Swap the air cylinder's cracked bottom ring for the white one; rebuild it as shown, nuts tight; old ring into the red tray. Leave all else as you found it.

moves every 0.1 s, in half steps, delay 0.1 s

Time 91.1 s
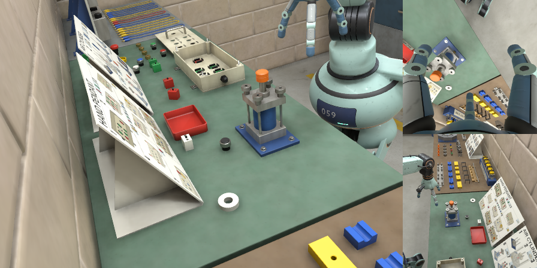C533 R550580450500600499570500428142t500418647i571541647m429541647e594509525

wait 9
Rt500501500i499500500m501500500
Rt500512500i490494500m510494500
hold
Rt500511499i491495499m509495499
Rt500507499i491495499m509495499
Rt500506500i490495500m510495500
Rt500505500i490494500m510494500
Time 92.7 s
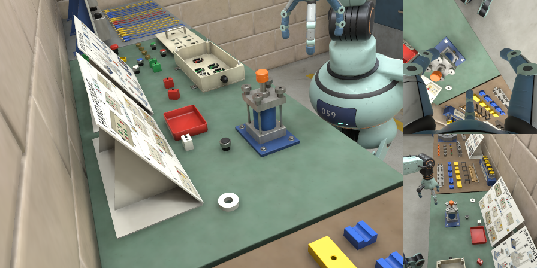C533 R550580450500600499570500428119t500433646i558534647m442534647e594509525

Rt500505500i489494500m511494500
Rt500507500i490494500m510494500
R500496500t500508500i490494500m510494500
R500484500t500509500i490494500m510494500e500486500
R500470500t500509500i490494500m510494500e501470499
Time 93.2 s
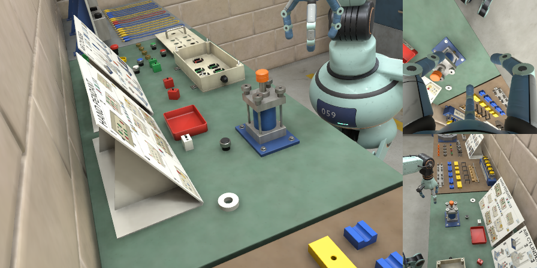C533 R550580450500600499570500428089t500442647i543525647m457525647e594509525

R500460500t500509500i490494500m510494500e501460499
R499452499t500510500i495497500m505497500e501460499
R499450499t500512500i496497500m504497500e500462500
R500454500t500512500i497498500m503498500e500462500
R500462500t500503500i494496499m506496499e500462500
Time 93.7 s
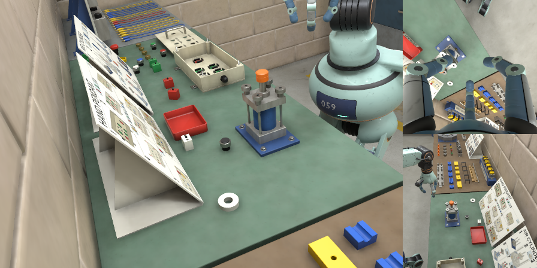C533 R550568449500600499570500428061t500457647i532518647m468518647e595499525

R500460500t500512496i480489493m520489493e500460500
R499460499t500523491i469482484m531482484e500460500
R499460499t500501501i501501501m499501501e500458500
R500460500t500494504i515509506m485509506e500456500
R500458500t500489505e501454501
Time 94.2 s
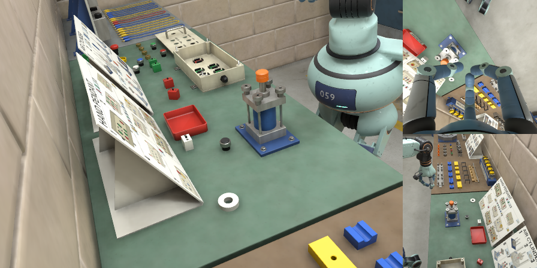C533 R550557449500600499570500428011t500478642i508505638m492505638e595489524

R499458499e500454500
R499460499e500454500
R500462500e501452501
R500470500e501452499
R500482500e501460499
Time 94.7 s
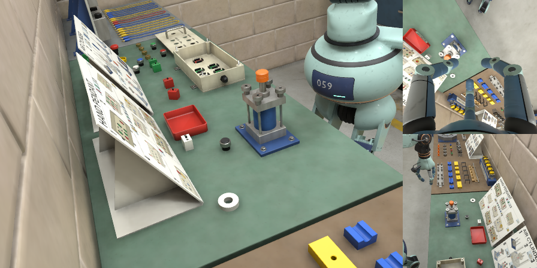C533 R550545449500600499570500428050t500467647i528517647m472517647e595476524

R501496501
R503502503
hold
hold
hold
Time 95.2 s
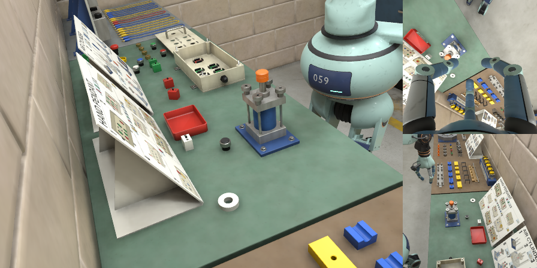C533 R551544450500600500570500428050t500467647i529517647m471517647e595471524

hold
B501505500
B503513500
B504521500
B505526500
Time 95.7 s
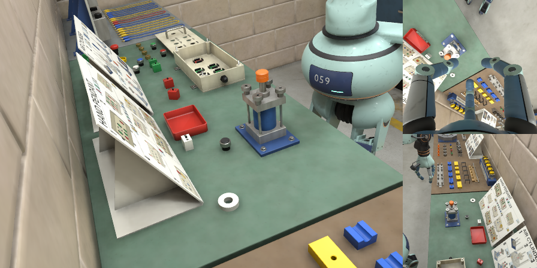C533 R551543449500600499570499428050t500467647i529517647m471517647e596471522

B505527500
B505524500
B504516500
B502507500
hold
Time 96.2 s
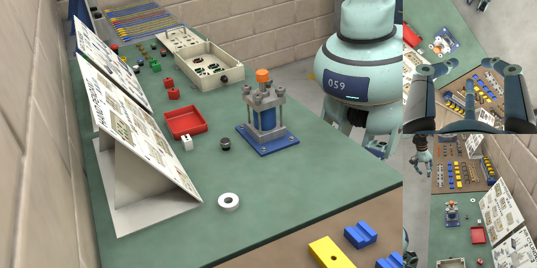C533 R559544436500600500570500428050t500467647i529517647m471517647e603471511

R497498506500500500500
hold
hold
hold
hold
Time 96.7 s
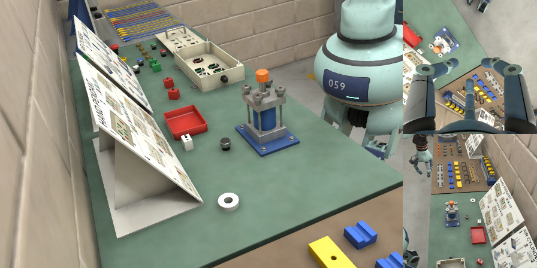C533 R559543437500600500570500428050t500467647i529517647m471517647e603471511

hold
R480514502500504500500
R459530503500510500500t500501500i499499500m501499500
R439546505500514500500t500508498i490494497m510494497
R428556508500518500500t500504500i497498500m503498500
